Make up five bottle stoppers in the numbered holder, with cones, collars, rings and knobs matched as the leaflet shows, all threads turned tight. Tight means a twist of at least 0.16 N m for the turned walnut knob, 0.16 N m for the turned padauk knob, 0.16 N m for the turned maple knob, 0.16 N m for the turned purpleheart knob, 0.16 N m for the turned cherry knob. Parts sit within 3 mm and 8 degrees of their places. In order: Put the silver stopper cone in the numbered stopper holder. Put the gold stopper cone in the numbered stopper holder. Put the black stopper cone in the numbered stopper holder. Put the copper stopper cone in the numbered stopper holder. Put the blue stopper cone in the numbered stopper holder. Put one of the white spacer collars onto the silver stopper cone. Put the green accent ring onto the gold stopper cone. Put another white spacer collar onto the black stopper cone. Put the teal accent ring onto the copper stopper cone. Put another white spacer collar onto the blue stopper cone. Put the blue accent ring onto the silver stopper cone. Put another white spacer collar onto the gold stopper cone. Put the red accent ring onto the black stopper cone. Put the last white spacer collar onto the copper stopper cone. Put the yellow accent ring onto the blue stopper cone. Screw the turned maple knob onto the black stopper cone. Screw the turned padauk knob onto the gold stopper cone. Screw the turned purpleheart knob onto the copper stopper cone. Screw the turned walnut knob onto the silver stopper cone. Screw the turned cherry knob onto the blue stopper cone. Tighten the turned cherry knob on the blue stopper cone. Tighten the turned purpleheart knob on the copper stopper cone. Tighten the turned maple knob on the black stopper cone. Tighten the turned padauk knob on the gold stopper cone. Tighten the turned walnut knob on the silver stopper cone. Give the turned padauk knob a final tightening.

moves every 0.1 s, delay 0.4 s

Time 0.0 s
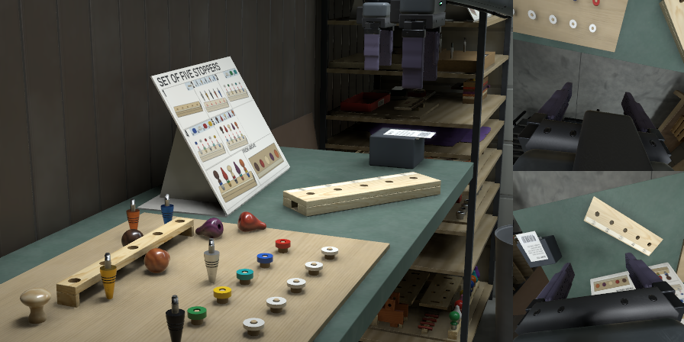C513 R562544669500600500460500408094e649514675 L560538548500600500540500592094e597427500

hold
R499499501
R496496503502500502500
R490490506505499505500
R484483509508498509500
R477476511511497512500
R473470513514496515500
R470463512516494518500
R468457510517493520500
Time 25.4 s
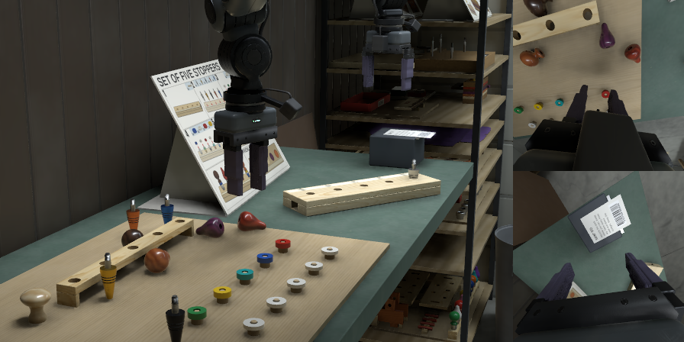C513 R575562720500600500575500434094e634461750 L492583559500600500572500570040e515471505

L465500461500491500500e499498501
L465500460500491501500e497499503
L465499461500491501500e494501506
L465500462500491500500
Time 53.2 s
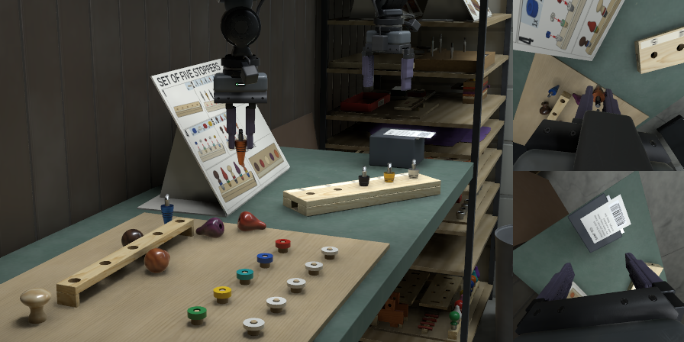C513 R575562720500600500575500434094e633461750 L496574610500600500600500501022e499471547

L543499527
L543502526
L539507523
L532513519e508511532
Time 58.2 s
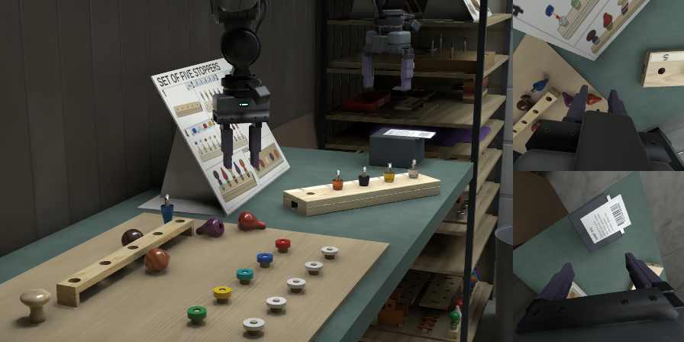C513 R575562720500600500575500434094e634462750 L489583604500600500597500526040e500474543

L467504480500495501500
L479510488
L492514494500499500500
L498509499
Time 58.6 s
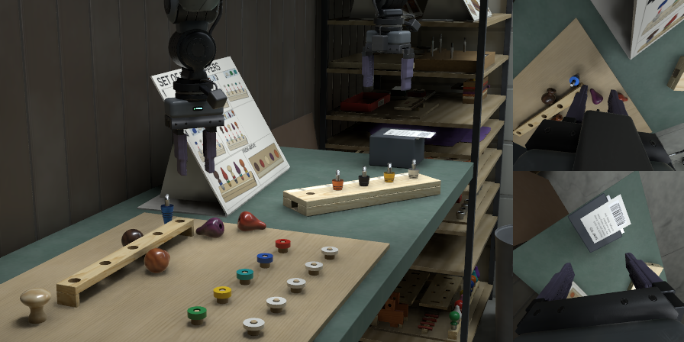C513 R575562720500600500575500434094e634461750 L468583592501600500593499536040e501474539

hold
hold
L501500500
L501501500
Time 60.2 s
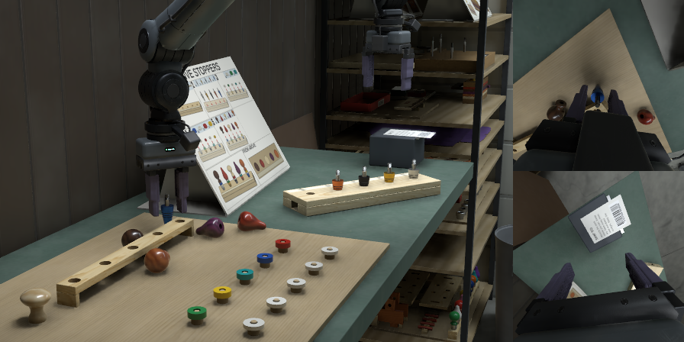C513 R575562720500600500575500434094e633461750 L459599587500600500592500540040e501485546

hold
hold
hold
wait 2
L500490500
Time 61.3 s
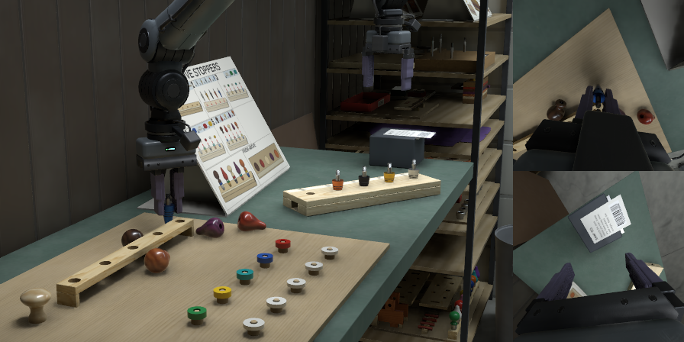C513 R575562720500600500575500434094e633461750 L459598587500600500592500540022e501484545

L545498529e499502506
L545497528e499502508
L544497528e499503511
L544498528e498503517
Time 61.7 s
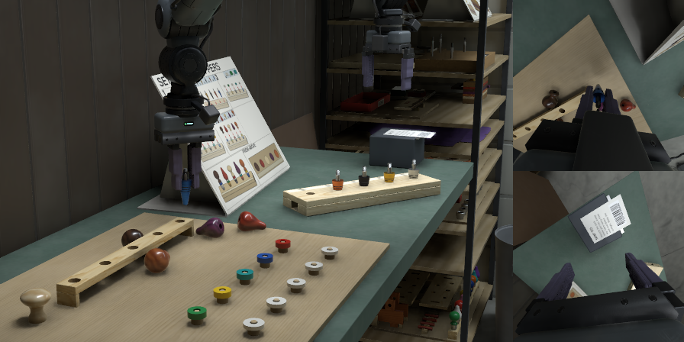C513 R575562720500600500575500434094e633461750 L469588593500600500592501540022e501477541

L545498528
L545497528
L545497528
L544497527
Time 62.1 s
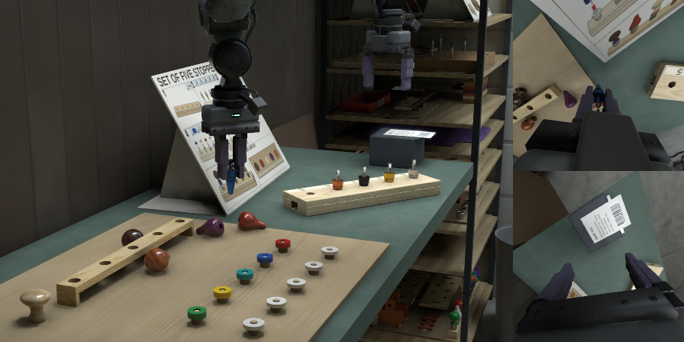C513 R575562720500600500575500434094e633461750 L489587605500600500592500540022e500478544

L540498525
L534499522e503505528
L523504514e503504520
L512509507
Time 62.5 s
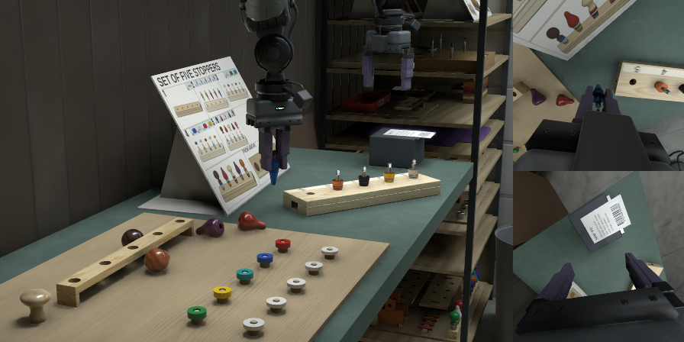C513 R575562720500600500575500434094e634461750 L509586617500600500592500540022e500481554

L504508502
hold
hold
L500499500
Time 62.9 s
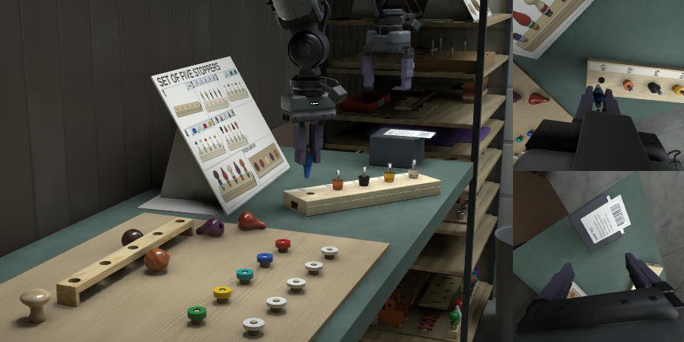C513 R575562720500600500575500434094e633461750 L523586627500600500592500540022e501484566

L500501500
L499508500
L500517500501500500500
L501521500
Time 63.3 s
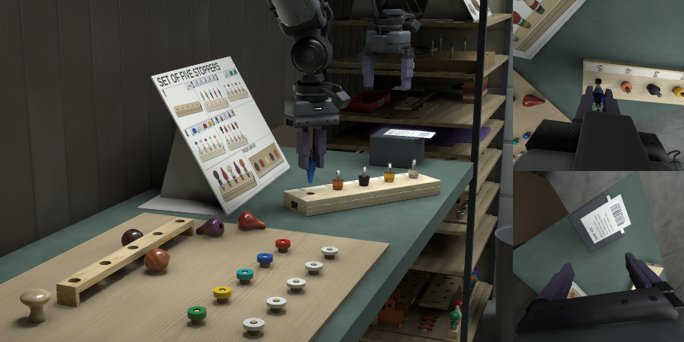C513 R575562720500600500575500434094e633461750 L524588627500600500592500540022e502485567

L500521500
L499517500
L500513500
L500507500
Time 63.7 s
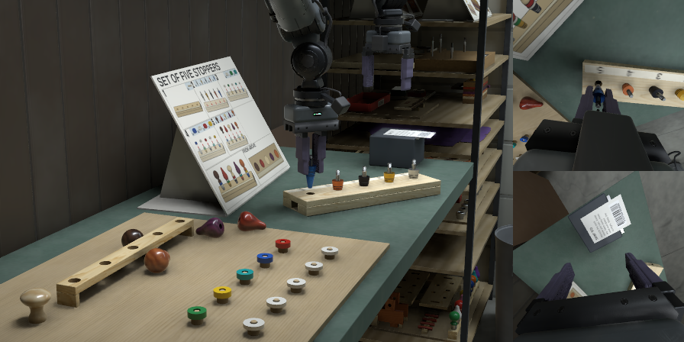C513 R575562720500600500575500434094e633461750 L524592627500600500592500540022e502488567

hold
hold
L500501501500500500512
hold
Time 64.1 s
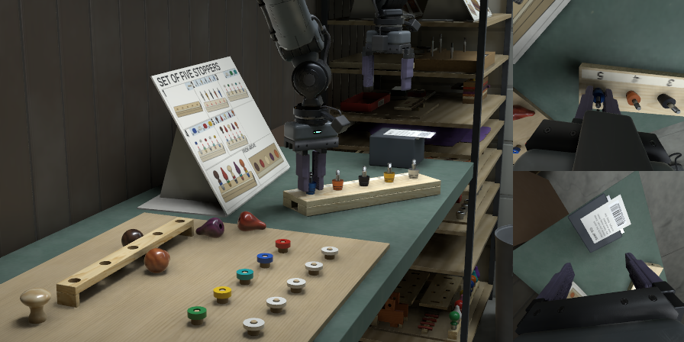C513 R575562720500600500575500434094e633461750 L524600627500600500592500540022e504492567

hold
hold
hold
hold
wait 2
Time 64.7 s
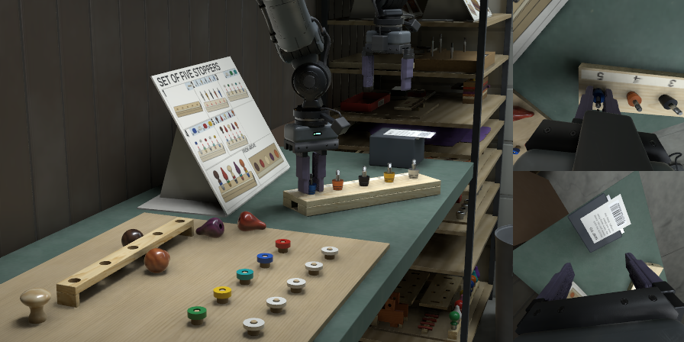C513 R575562720500600500575500434094e633461750 L524600627500600500592500540022e504493567

L500491500
L500482500e496488499
L499475499e495483498
L500472499e495482497
L500475500
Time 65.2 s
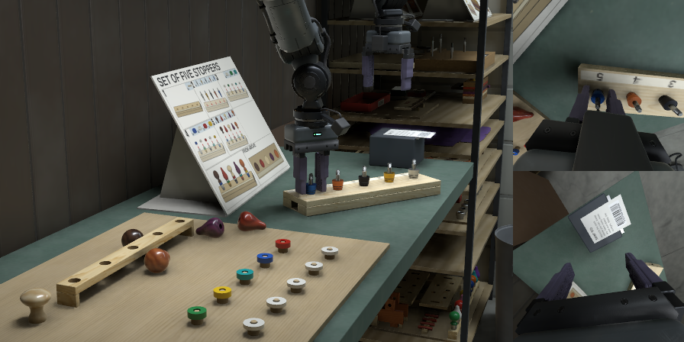C513 R575562720500600500575500434094e633461750 L524601627500600500592500540034e504493568

L500482500
L500491500
hold
hold
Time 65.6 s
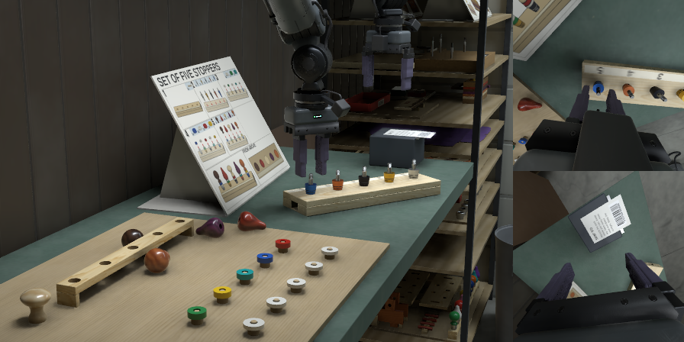C513 R575562720500600500575500434094e633461750 L524590627500600501592500540034e502486566

hold
B495500500
B484501501
B469502501
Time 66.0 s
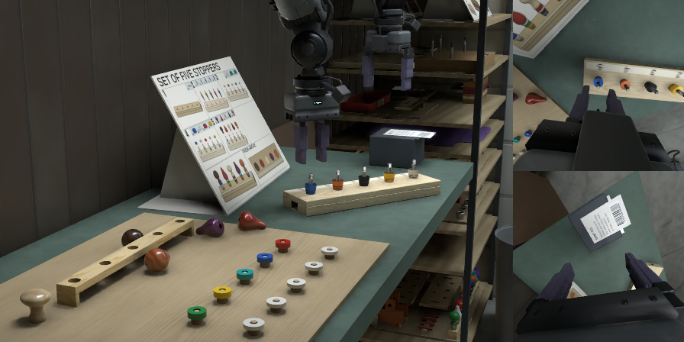C513 R575562720500600500575500434094e633461750 L524586627500600500592500540034e501484565

B456503502
B449503502
B450503502
B458503501
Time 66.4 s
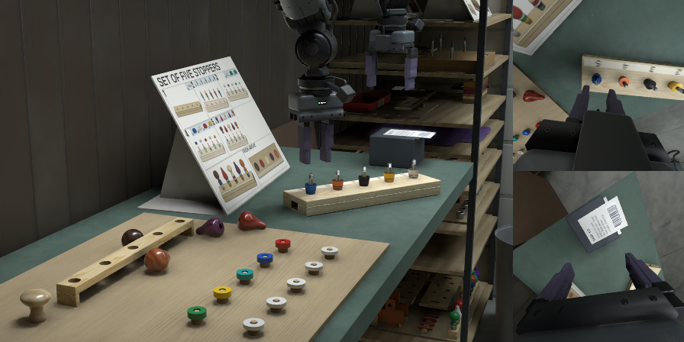C513 R579562718500600500575500434094e636461749 L528585625500600500592500540034e504484564

B471502501
B487501501
hold
hold
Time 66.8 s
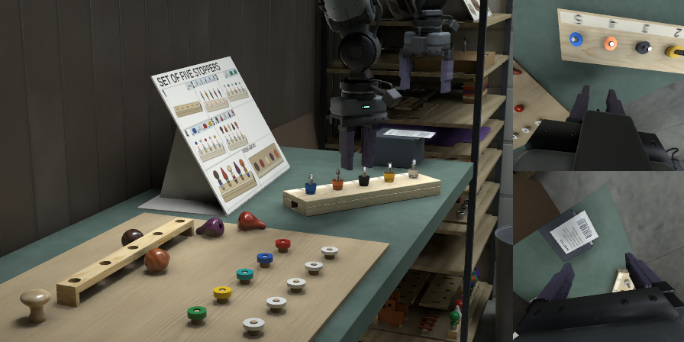C513 R598562706500600500575500434094e653461739 L548586613500600500591500541034e522484553

hold
hold
hold
L500490499
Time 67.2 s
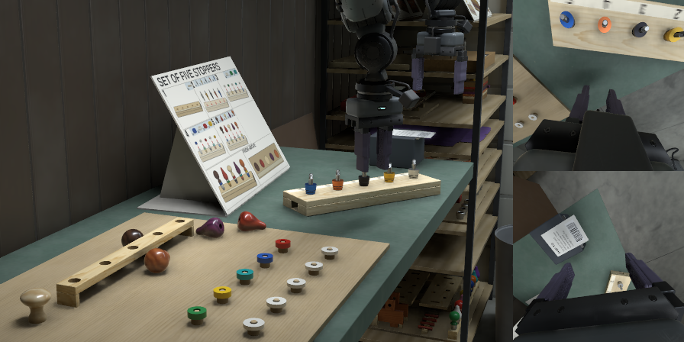C513 R601562704500600500576500435094e660461735 L552586611500600500591500541034e529484549

L498482496
L492486483
L487496467500500500507
L484504456
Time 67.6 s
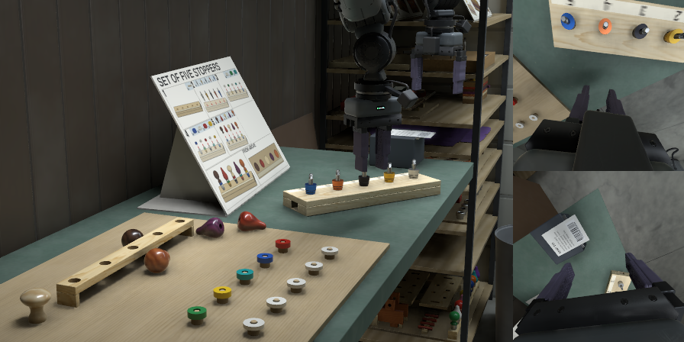C513 R601562704500600500576500435094e659461735 L552585611500600500591500541034e529484549

L482509453e503497453
L481512452e506496453
L480512452e509497454
L481512451e512498455
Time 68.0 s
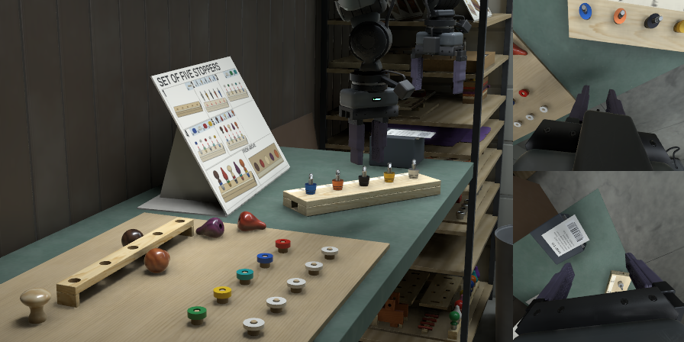C513 R602562704500600500576500435094e660461735 L547581601500600500591500541034e528480540

L481511451
L481511452
L481512453
L482511457
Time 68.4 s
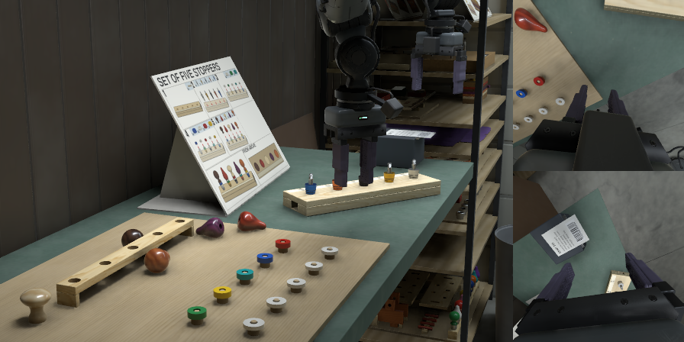C513 R602562704500600500576500435094e660461735 L539586579500600500591500541041e530479519

L486511463e513498478
L491513476
L495514490
L499509498
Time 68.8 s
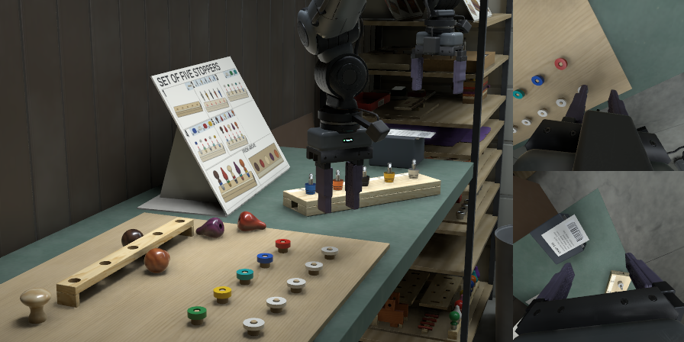C513 R602562704500600500576500435094e660461735 L530591558500600500591500541041e537478500

hold
L500500500
hold
L500501500
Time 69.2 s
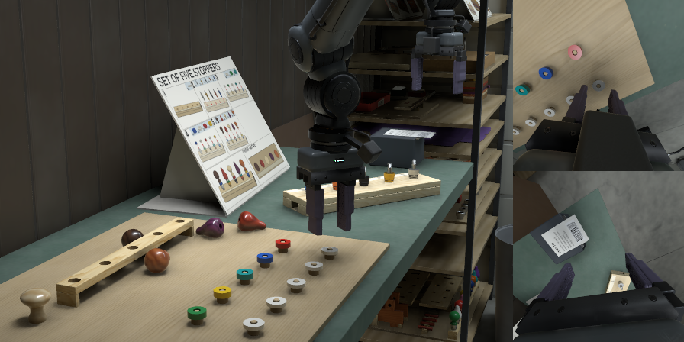C513 R602562704500600500576500435094e660461735 L527596549500600500591500541041e541479494

L500509501499500500500
L500517501
L501520501
L500517500
L500509500
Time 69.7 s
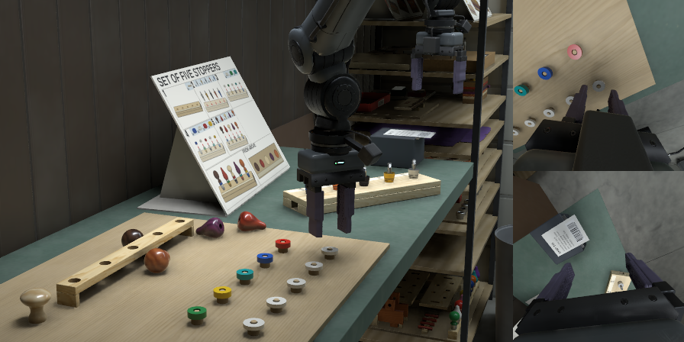C513 R602562704500600500576500435094e659461735 L527597549500600500591500541041e541479494

hold
hold
L500500500500500500460
hold
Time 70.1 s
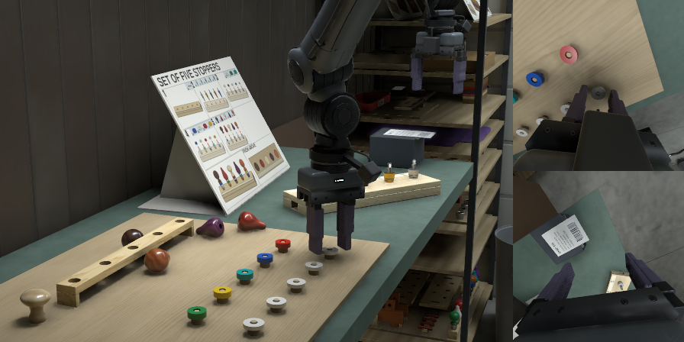C513 R602562704500600500576500435094e659461735 L527605550500600499591500541041e539483498

hold
hold
hold
hold
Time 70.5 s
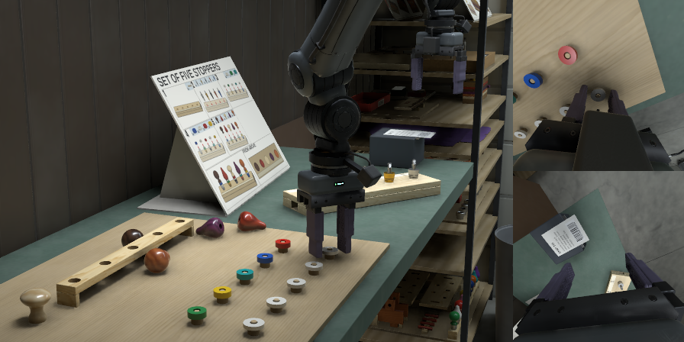C513 R602562704500600500576500435094e659461735 L527605550500600500591500541040e539484498

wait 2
L500491500
L501481503
L505476512e497488501
L511476524
L517483535500501500500
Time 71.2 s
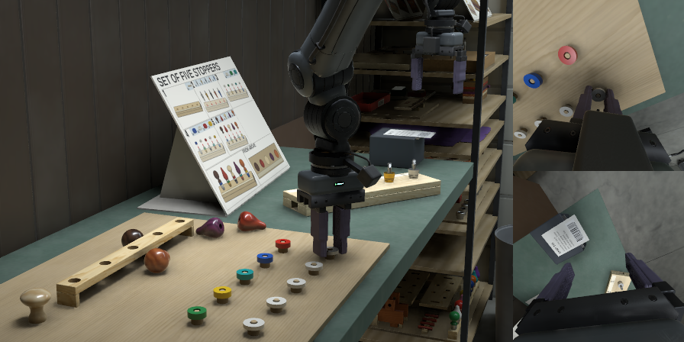C513 R602562704500600500576500435094e660461735 L527605550500600499591500541026e539484498

L521491542500502500500
L523494546500502500500e484506539
L523494547e484504543
L522494547500502500500
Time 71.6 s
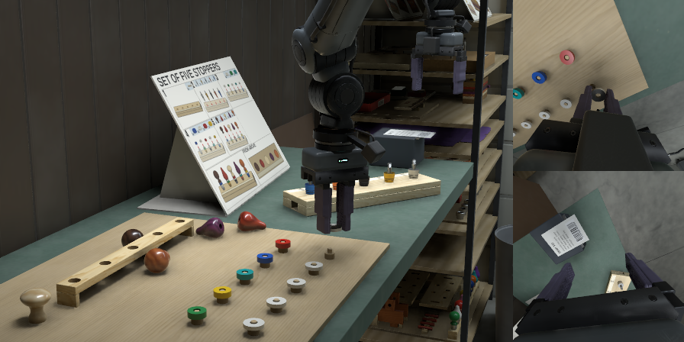C513 R601562704500600500576500435094e660461735 L529595555500600500591500541026e538479498

L522494546
L523494546500502499500
L523494546e495504549
L523494546500501500500
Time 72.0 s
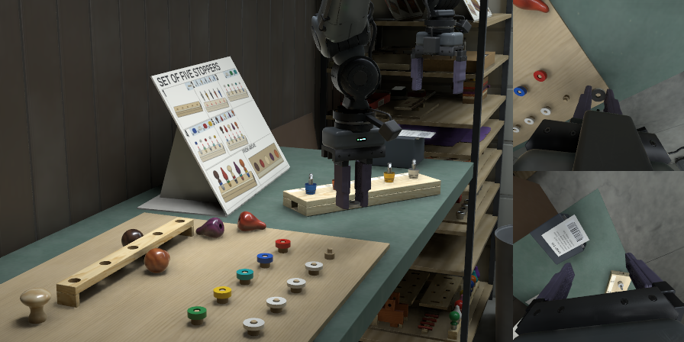C513 R601562704500600500576500435094e659461735 L539592575500600500592501539026e532481514

L522494546500502500500
L523495546500502500500
L522494547
L523494546500501500500e511502549
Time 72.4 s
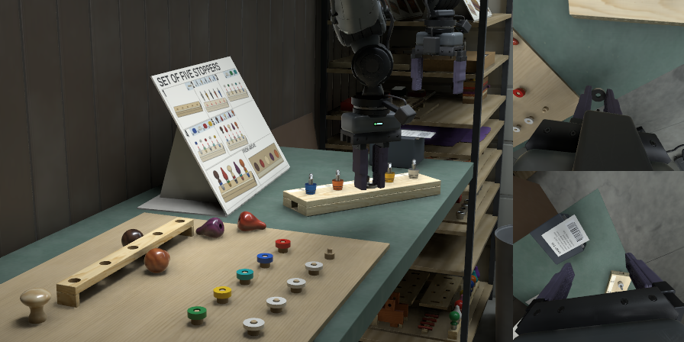C513 R602562704500600500576500435094e659461735 L551589598500600500593500536026e528485540

L523494546500502500500e514500549
L523494546e517498548
L522494546500502500500e519491548
L522494546e522489547
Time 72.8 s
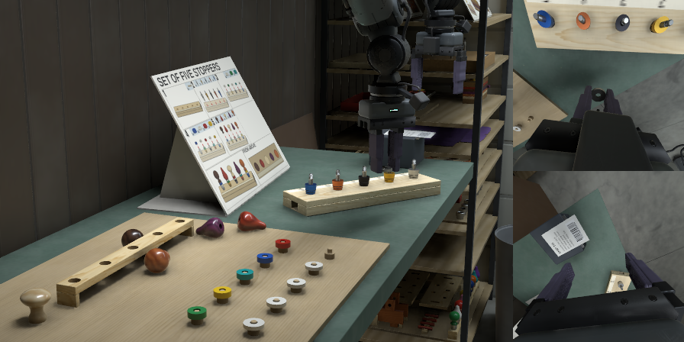C513 R602562704500600500576500435094e659461735 L559587616500600500594500534026e531487556

L522494546501502500500e525494543
L520494541
L517496534500501500500
L511503523
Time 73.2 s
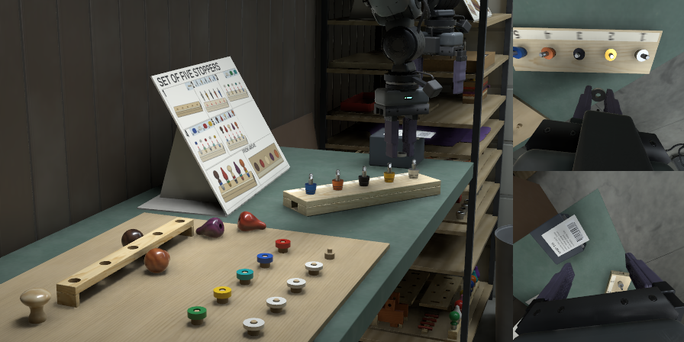C513 R602562704500600500576500435094e659461735 L570584636500600499595500532026e538485578

L506508512
L502507504
hold
hold
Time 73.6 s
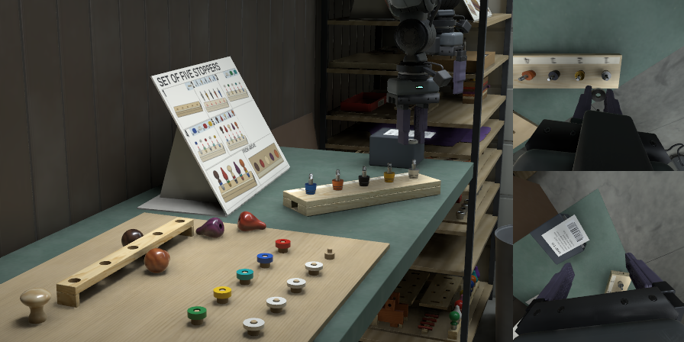C513 R601562704500600500576500435094e659461735 L579582654500600499595500530026e549484595

hold
hold
L500508500
L500517499
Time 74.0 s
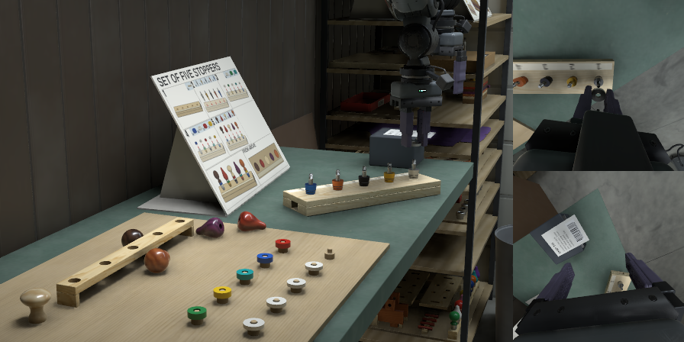C513 R602562704500600500576500435094e659461735 L581584658500600499596500530026e552486597

L501518499501500500500
L501514500
L500513500
L501513500
L500512500
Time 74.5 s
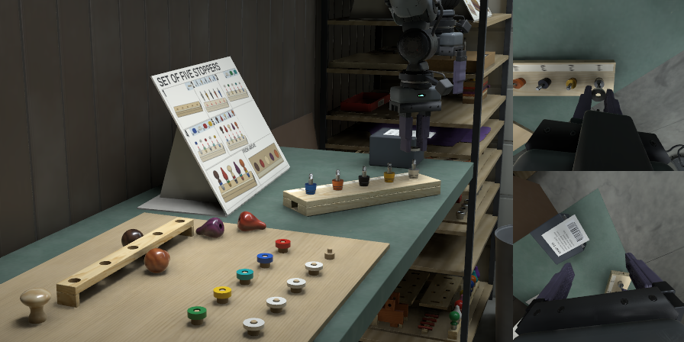C513 R602562704500600500576500435094e659461735 L580588657500600499596500530026e553488597

L500510500
L500506500
L500502500
hold
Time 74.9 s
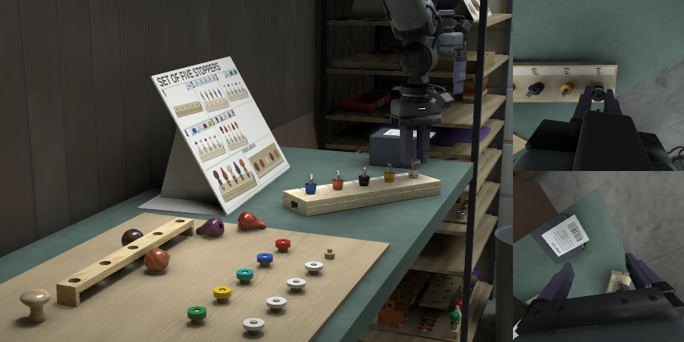C513 R602562704500600500576500435094e659461735 L581594657500600500596500530026e555492597

hold
L500500500500500500512
hold
hold
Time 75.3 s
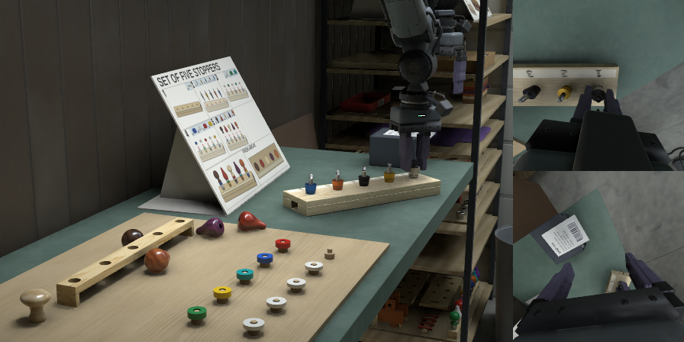C513 R602562704500600500576500435094e659461735 L581597657500600500596500530026e555493597

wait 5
L500490500e497491502
L499479497
L491475487
L484477474
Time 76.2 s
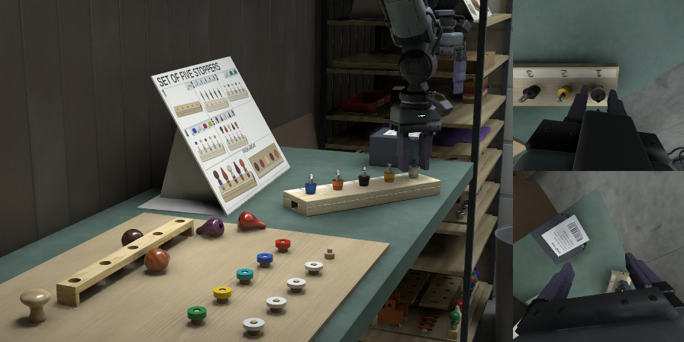C513 R602562704500600500576500435094e659461735 L581597657500600500596500530038e555493597

L477486463
L474496455
L472500452e473492458
L472500453
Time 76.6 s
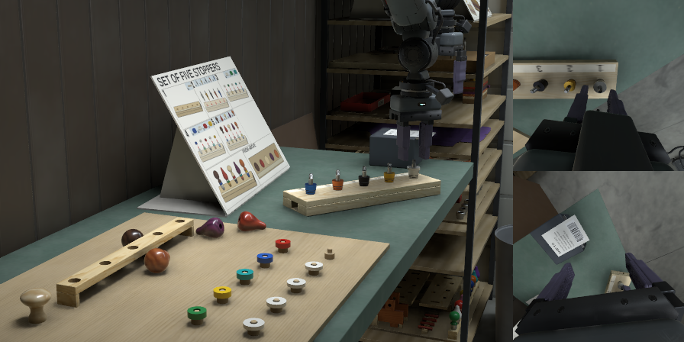C513 R602562704500600500576500435094e660461735 L579590655500600500596500530038e551488595

L471500453
L471501452
L472501453e486491453
L472500454e489489453
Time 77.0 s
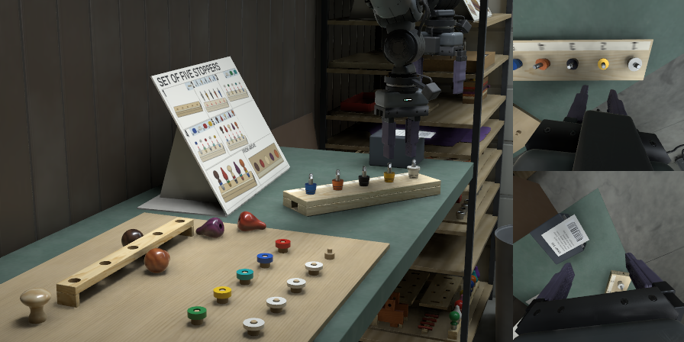C513 R602562704500600500576500435094e660461735 L568586636500600500596500530038e538484578

L471499453e493491452
L472500452e496491451
L472500453
L472500453
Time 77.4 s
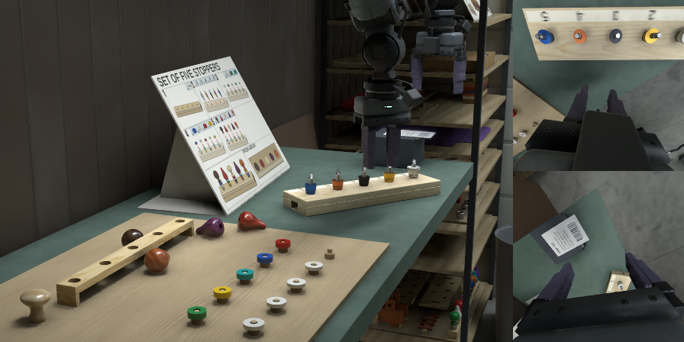C513 R602562704500600500576500435094e660461735 L555586615500600500596500529038e530481556

L472500453
L472500454e508490458
L472501453
L471500453
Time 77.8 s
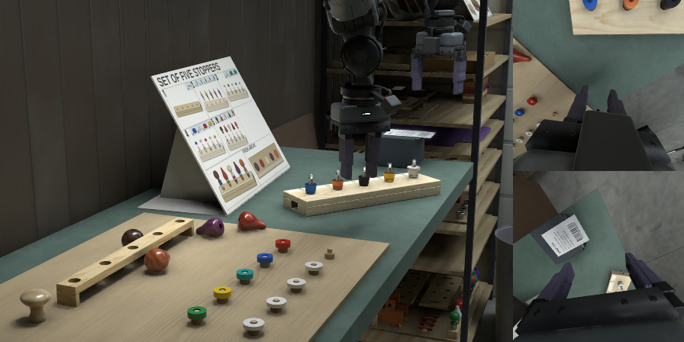C513 R602562704500600500576500435094e660461735 L542586595500600500596500530038e527477534

L472500453e517502458
L471500453
L472500453
L471499454
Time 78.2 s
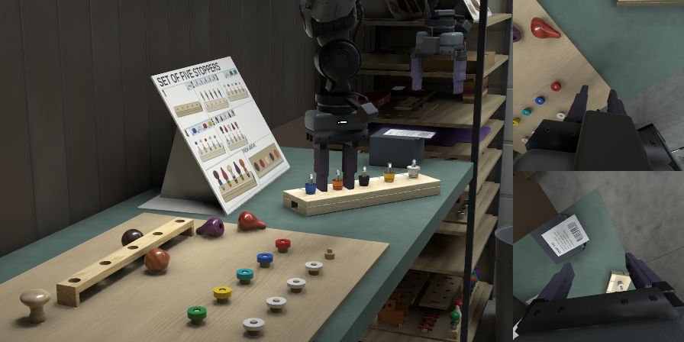C513 R601562704500600500576500435094e660461735 L530586574500600500596500529038e531473513

L472500453
L472501453
L472500454
L472500453
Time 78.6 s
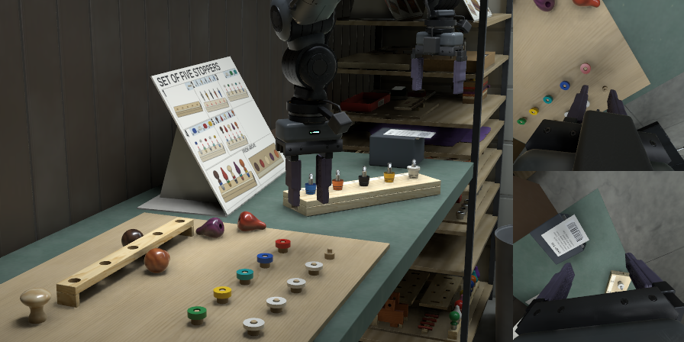C513 R602562704500600500576500435094e660461735 L517586553500600500596500529038e538473497

L472500453
L471500453
L471500454
L472500453
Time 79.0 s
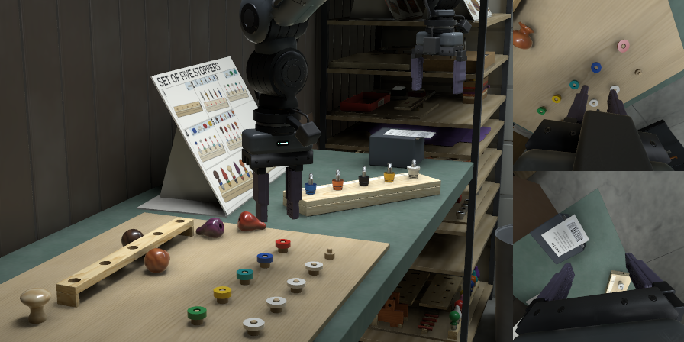C513 R602562704500600500576500435094e660461735 L504586532500600501596500529038e544473488

L472500454
L473502456
L478511466
L486520476
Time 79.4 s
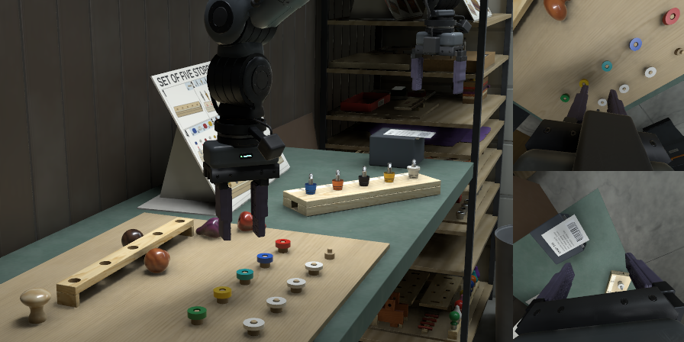C513 R602562704500600500576500435094e660461735 L491586511500600501596500529038e546473486

L493523488
L498520496
L499511499
hold
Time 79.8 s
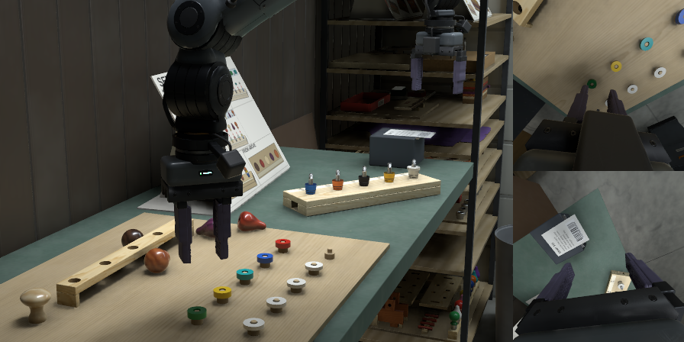C513 R601562704500600500576500435094e660461735 L480588492500600501596500530038e542477491

L500500500
hold
L500502501
L500509500
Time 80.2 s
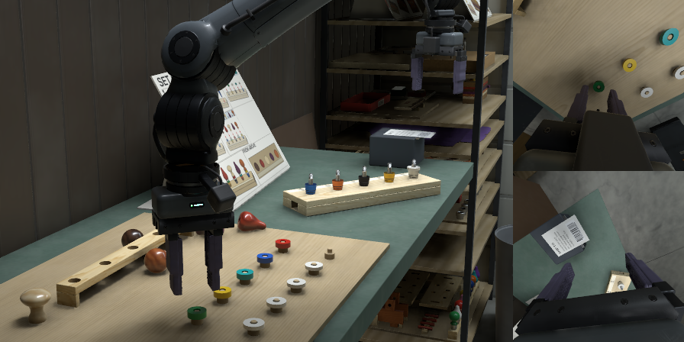C513 R602562704500600500576500435094e660461735 L478596489500600500596500529038e540483496

L502517500
L502520500499500500500
L501517500
L500510500
